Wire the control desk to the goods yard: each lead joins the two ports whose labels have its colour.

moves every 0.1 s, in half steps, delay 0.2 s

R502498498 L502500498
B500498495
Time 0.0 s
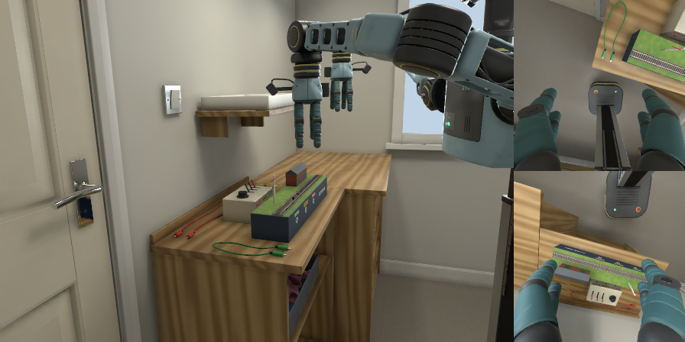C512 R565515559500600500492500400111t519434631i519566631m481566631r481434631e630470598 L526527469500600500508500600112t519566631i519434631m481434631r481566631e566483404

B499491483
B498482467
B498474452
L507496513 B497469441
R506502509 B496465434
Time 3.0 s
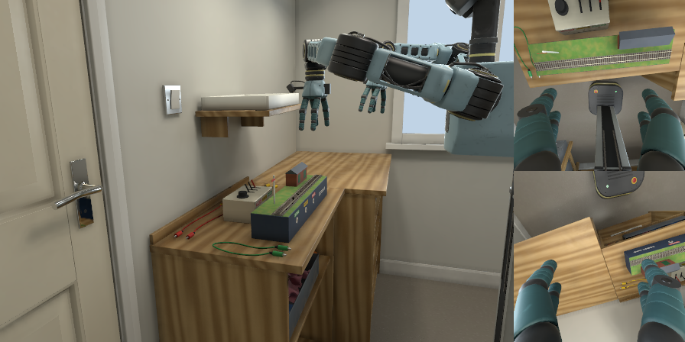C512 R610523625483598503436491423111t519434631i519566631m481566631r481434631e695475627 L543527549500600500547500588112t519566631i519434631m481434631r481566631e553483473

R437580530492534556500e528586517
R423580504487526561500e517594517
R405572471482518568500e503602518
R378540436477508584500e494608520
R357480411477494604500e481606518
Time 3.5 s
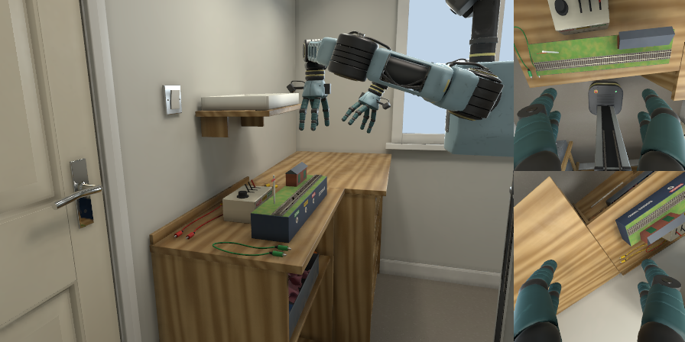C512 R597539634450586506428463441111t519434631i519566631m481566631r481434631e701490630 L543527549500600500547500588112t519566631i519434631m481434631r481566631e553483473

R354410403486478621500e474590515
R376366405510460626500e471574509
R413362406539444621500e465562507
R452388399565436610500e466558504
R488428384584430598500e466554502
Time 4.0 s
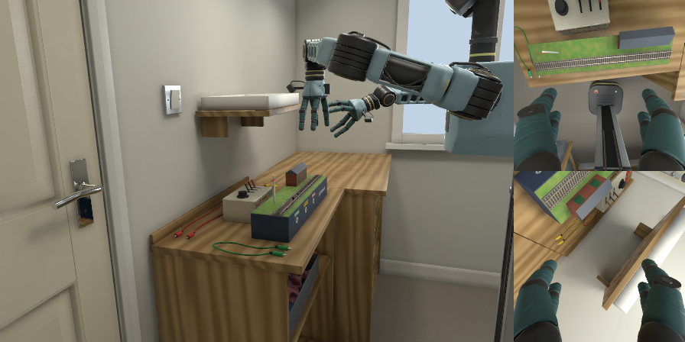C512 R569528619405532493478422441111t519434631i519566631m481566631r481434631e698510633 L543527549500600500547500588112t519566631i519434631m481434631r481566631e553483473

R518472366592426588500e467556500
R544522347598418575500e465552498
R567566337600412565500e463552497
R590596332602402556500e459546498
R617600331606390553500
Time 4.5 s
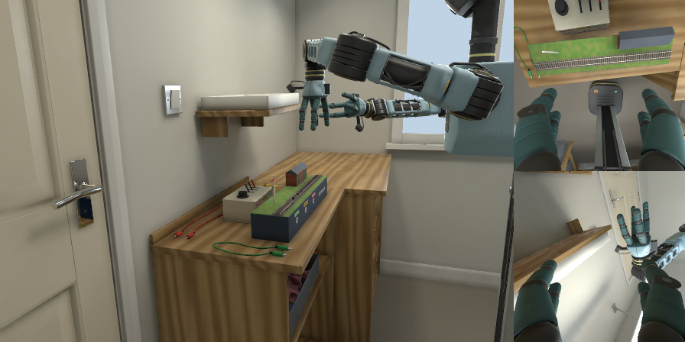C512 R568517594415487449553476418111t519434631i519566631m481566631r481434631e691520634 L543527549500600500547500588112t519566631i519434631m481434631r481566631e553483473

R636586346613380548500
R642572380616380543500
R633566430618390535500e430472515
R613568483621406526500e434462515
R587564528620422522500e439454513
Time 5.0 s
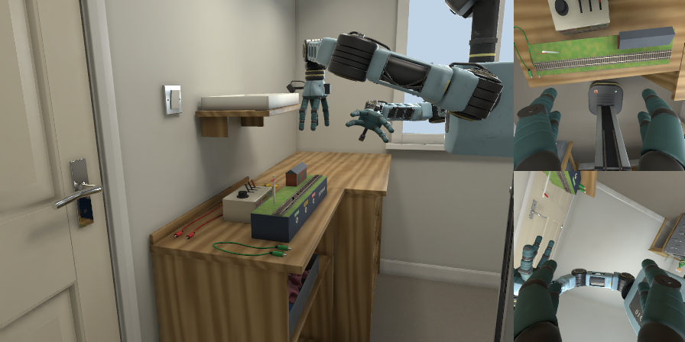C512 R593534562474523406589544486111t519434631i519566631m481566631r481434631e682526634 L543527549500600500547500588112t519566631i519434631m481434631r481566631e553484473

R561554564617438519500e445452510
R539538586611452516500e453450509
R520520596602466513500e454452505
R510502594592476513500e462454503
R502490587581484511500e470458504
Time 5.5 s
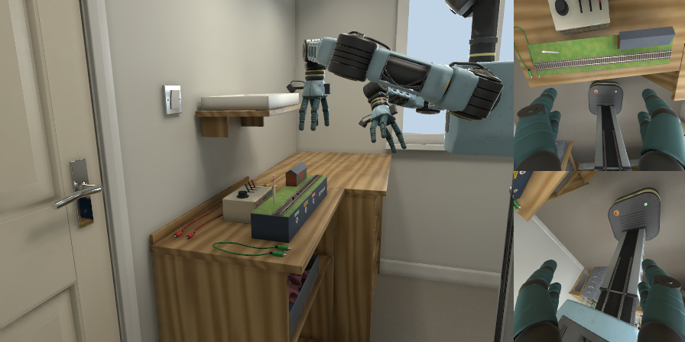C512 R609547570505584446571535561111t519434631i519566631m481566631r481434631e672517637 L543527549500600500547500588112t519566631i519434631m481434631r481566631e553483473

R500482575567490512500
R497480562552494508500
R498482543538498507500
R499488525523500504500
R500494510513500502500
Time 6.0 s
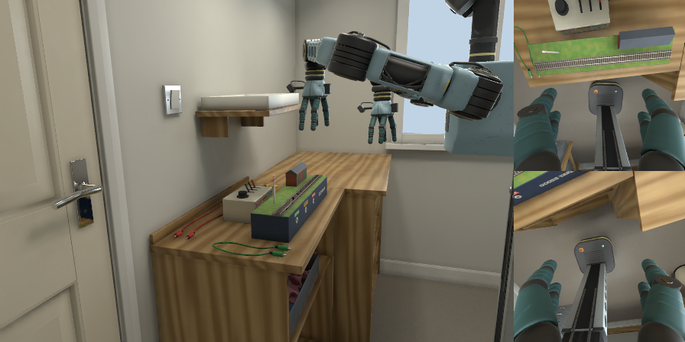C512 R609546587501600492563505577111t519434631i519566631m481566631r481434631e667509637 L543527549500600500547500588112t519566631i519434631m481434631r481566631e553483473

hold
hold
hold
hold
hold
R502498498
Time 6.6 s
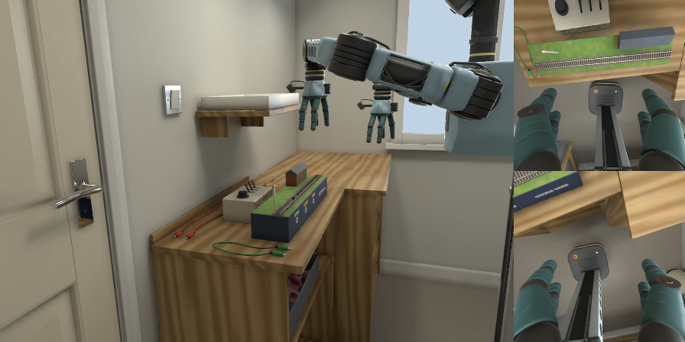C512 R609545590500600500563500578111t519434631i519566631m481566631r481434631e665508637 L543527549500600500547500588112t519566631i519434631m481434631r481566631e553483473

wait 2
R502502498 L502502498
R502512498e500512500 L502514498e500518502
R502532498e500530500 L502532498e500536502
R502550498e500548500 L502552498e500552502
R502564498e500560500 L502564498e498562502
R502566498e500562500 L502566498e498562502
R502562498e500560500 L502562498e498560502
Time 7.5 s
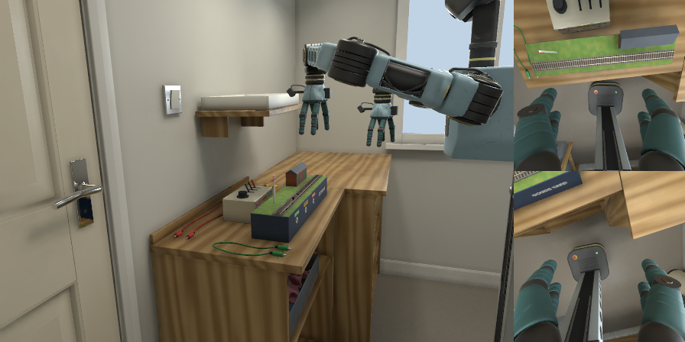C512 R609549590500600500563500578111t519434631i519566631m481566631r481434631e666512637 L543532548500600500547500588112t519566631i519434631m481434631r481566631e553488473

R502554498e500556500 L502554498e500556502
R502546498e498554500 L502546498e501554504
R502530498e496540501 L502530498e503540504
hold
hold
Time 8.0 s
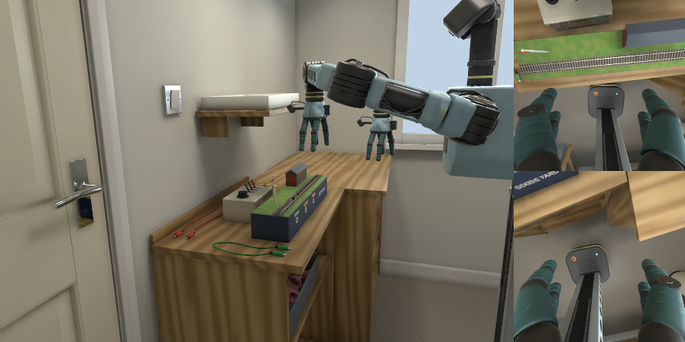C512 R609561590500600500563500578111t519434631i519566631m481566631r481434631e666524637 L543544548500600500547500588112t519566631i519434631m481434631r481566631e553499473

hold
hold
R502500498
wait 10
R498508511500498502500t500508500i500492500m500492500r500508500 L495500487500482500500t500492500i500508500m500508500r500492500
R495516525t500512500i500488500m500488500r500512500 L487502476500464500500t500488500i500512500m500512500r500488500
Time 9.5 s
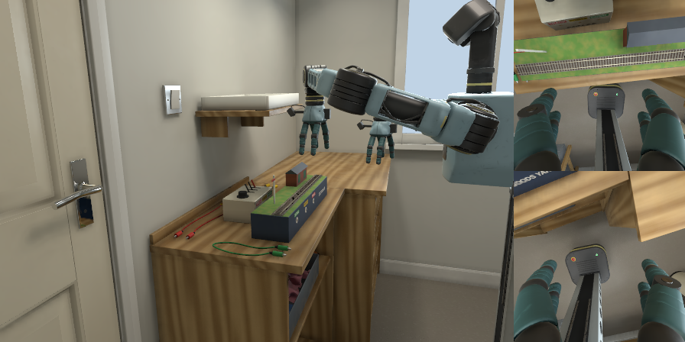C512 R609563590500600500563500578111t519434631i519566631m481566631r481434631e666526637 L543546549500600500547500588112t519566631i519434631m481434631r481566631e553502473

R490528543500496502500t500511500i500489500m500489500r500511500 L480506461500440498500t500489500i500511500m500511500r500488500
R486534556502494502500t500511500i500489500m500489500r500511500 L474508450500424498500t500489500i500511500m500511500r500489500
R484540564502492502500t500511499i500489500m500489500r500511500 L469508443500412498500t500489500i500511500m500511500r500489500
R481544571503492504500t500511495i500489497m500489497r500511497 L466510437500404498500t500489500i500511500m500511500r500489500
R482548575503492504500t500512487i500489491m500489491r500511491 L463510436500400498500t500489500i500511500m500511500r500489500
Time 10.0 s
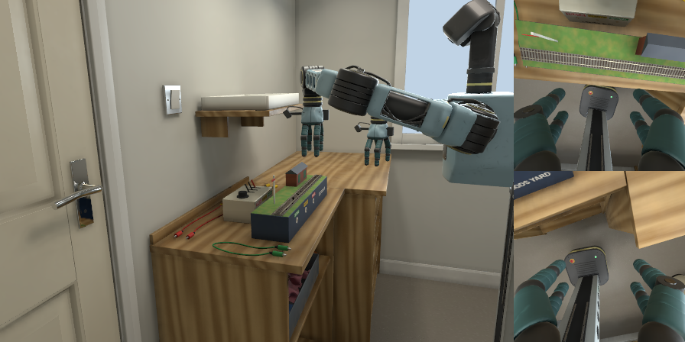C512 R607567595500600500561500579089t519448631i519553631m481553631r481447631e669528638 L540547544501600500522500598089t519552631i519447631m481447631r481553631e553502469

R482548577503492504500t500516482i500486484m500486484r500514484 L465510433500398498500t500489500i500511500m500511500r500489500
R482548577t500513486i500485484m500485484r500515484 L465510433500398498500t500489500i500511500m500511500r500489500
R482548577503494504500t500510490i500488487m500488487r500512487 L465510431500398498500t500490500i500511500m500511500r500489500e506502446
R482548575503494504500t500508495i500491491m500491491r500509491 L465510433502402498500t500495500i500505500m500505500r500495500e508502446
R483546572505494503500t500505498i500492495m500492495r500508495 L468508437502406498500t500497500i500505500m500505500r500495500e510502447
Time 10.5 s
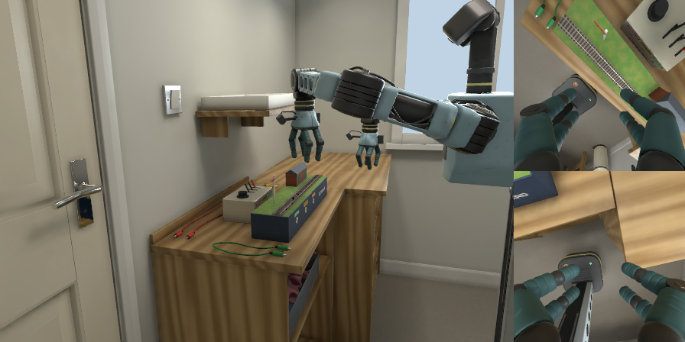C512 R603576610498600500557501582046t519471614i519533618m481533618r481467618e675530638 L533549531502600501455500589055t519534631i519463632m481463632r481537632e553504457

R486538564504494501500t500503499i500494497m500494497r500506497 L473508444502418498500t500496499i500506499m500506499r500494499
R489532551502496502500t500503500i500498499m500498499r500502499 L477506453502432498500t500490498i500514497m500514497r500486497
R494520534t500502499i500498499m500498499r500502499 L486504468502456500500t500500499i500502500m500502500r500499500
Rt500504498i500494497m500494497r500506497 L493502483t500503500
Rt500501500i500498500m500498500r500502500 Lt500505501i500495501m500495501r500505501
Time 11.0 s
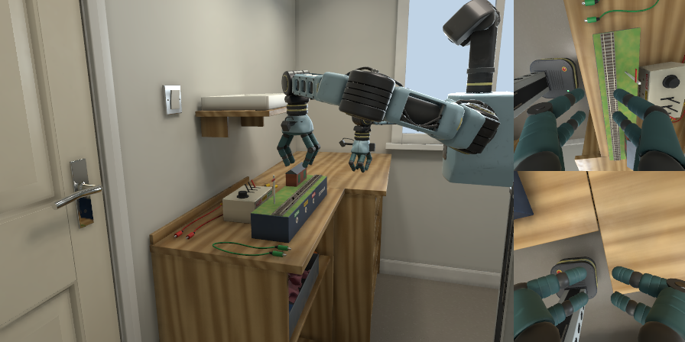C512 R600585623497600502554500584027t519478609i519522610m481522610r481478610e677532637 L527551520502600504413500550039t519527631i519472631m481472631r481528631e555504447

hold
Rt500499501
Rt500499500
hold
hold
L504498497
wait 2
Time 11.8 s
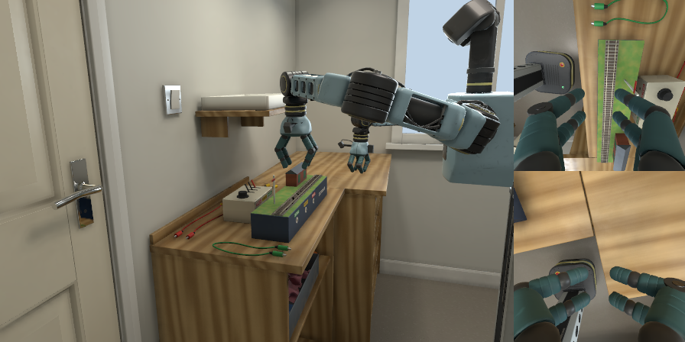C512 R599587627497600502554500584023t519480609i519519609m481519609r481481609e677532637 L525551518502600505407500537040t519528631i519472631m481472631r481528631e555505445

hold
hold
B506501500
B517502500
B529503500
B539504500
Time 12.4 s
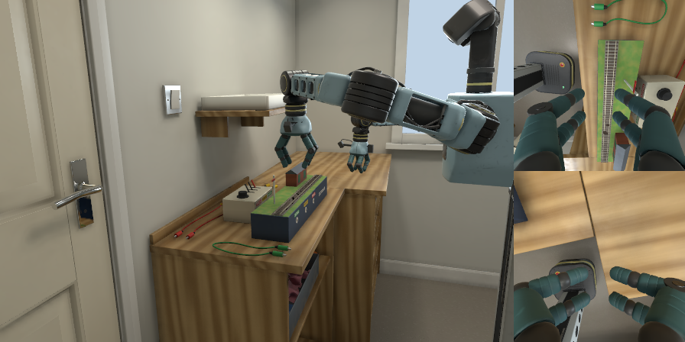C512 R598586627496600502554500584023t519480609i519519609m481519609r481481609e676532638 L525551518501600505407499537040t519528631i519472631m481472631r481528631e554505445

B546506500
B549506500
B548506500
B545505500
B539505500
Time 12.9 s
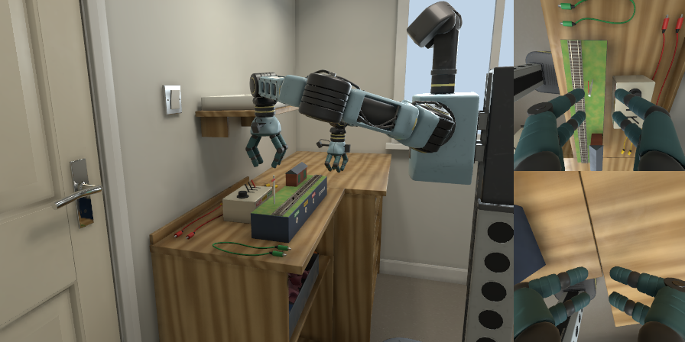C512 R576587636497600502554500584023t519480609i519519609m481519609r481481609e656532645 L502551527502600504407500537040t519528631i519472631m481472631r481528631e534505453

B530503500
B518502500
B507501500
hold
hold
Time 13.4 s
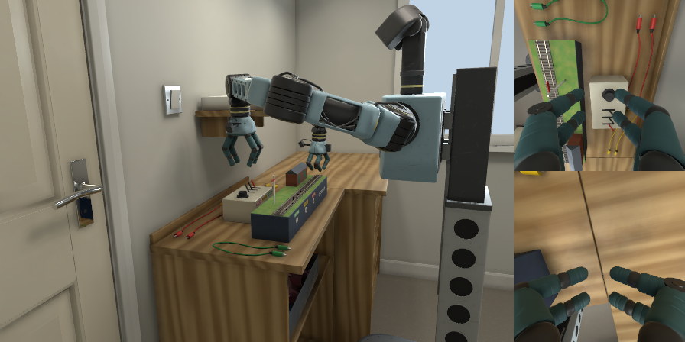C512 R560587642497600502554500584023t519480609i519519609m481519609r481481609e639532652 L486552533502600504407500537040t519528631i519472631m481472631r481528631e517505459

hold
hold
hold
hold
hold
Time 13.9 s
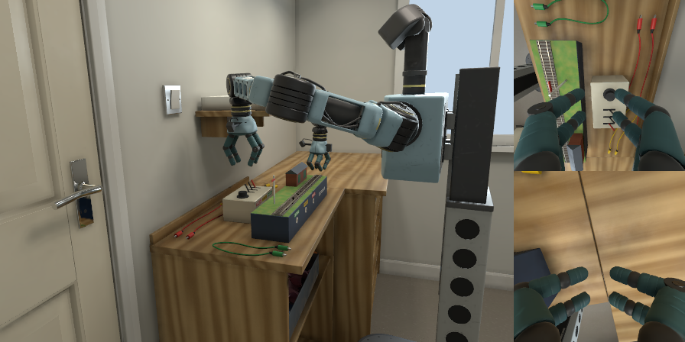C512 R561587642497600502554500584023t519480609i519519609m481519609r481481609e639532652 L487551532502600505407500537040t519528631i519472631m481472631r481528631e517505460

R490504500 L502512491500484500500
R474512503500498498500 L499528486498466500500
R456520504 L496546480498446500500
R444524504500498498500 L495558474498430500500
R436524506498498498500 L496568468498418500500
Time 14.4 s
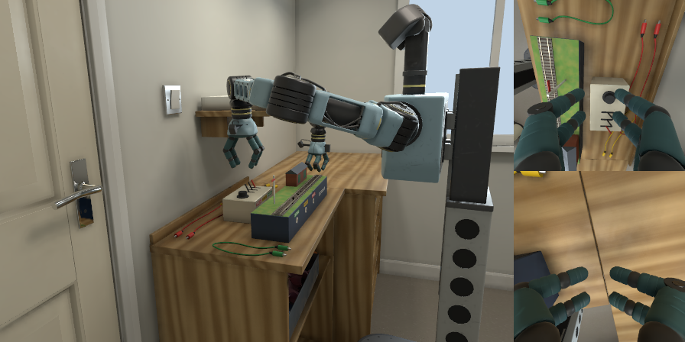C512 R560587642497600502553500585023t519480609i519519609m481519609r481481609e637532652 L487553532501600504405500531040t519528631i519472631m481472631r481528631e517505459

R430522507497498496500 L495574464498410500500
R427518504497496496500 L495576464498406500500
R426516496 L495576464498404498500e504520479
R431516480500492498500 L495578464498402498500e503520483
R436518465500488500500 L497576464498404498500e503518485
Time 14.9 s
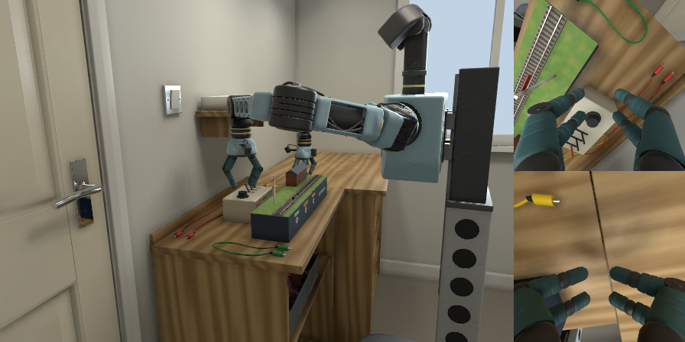C512 R545592643500600499552500586023t519480609i519519609m481520609r481481609e623536651 L486568525499600503405500470040t519528631i519472631m481472631r481528631e518510454

R448518453502484502500 L499576464498406498500
R461520446502480502500 L504572467498412498500
R472518446500480502500 L509564472498424498500
R481516453500482502500 L512554479500438498500
R488510470500488502500 L512536486500458500500
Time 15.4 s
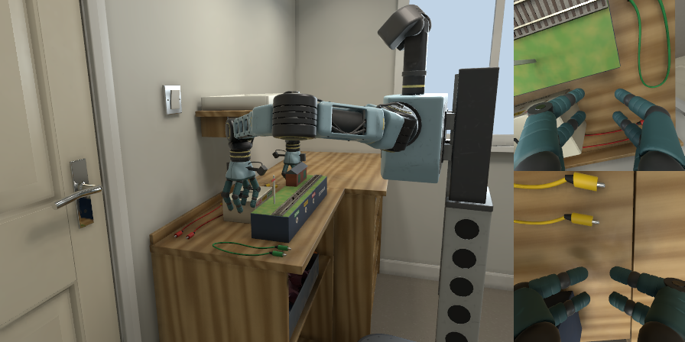C512 R534596636501600500543500590023t519480609i519519609m481520609r481481609e610539647 L485583518499600500442500418040t519528631i519472631m481472631r481528631e518514450

L509518492500478500500
hold
hold
hold
hold
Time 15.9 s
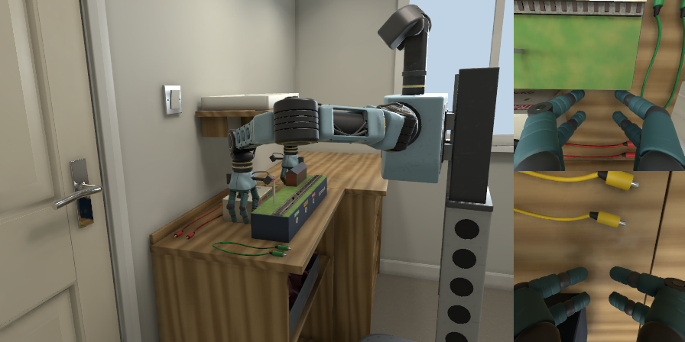C512 R531598631500600500537500593023t519480609i519519609m481520609r481481609e607540645 L487589516500600500463500407040t519528631i519472631m481472631r481528631e519516449

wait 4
R512498500 L510500500
R522500498 L520500500
R531500494 L530500496
R535500491 L537498491500498500500
R540500486500498500500 L548498485
R548498483 L561498478
